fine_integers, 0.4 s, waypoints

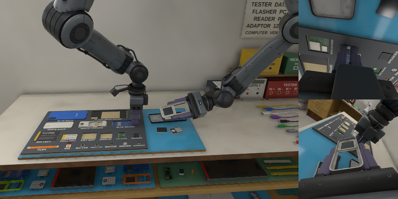R 188 8 88, 27 95 -17, 73 -8 67, 49. L 278 129 28, 3 5 -100, -93 38 -1, 13. Base. Camera -499 472 499, 81 -42 -40, -46 -89 1
18759,817,8774,-11251,-18575,-17590,4920,27780,12868,2841,-17274,25666,350,1288,0,0,0

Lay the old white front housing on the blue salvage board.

17891,383,9256,-12861,-15310,-16699,3520,27559,12672,3921,-17274,25666,348,1288,0,-1,0
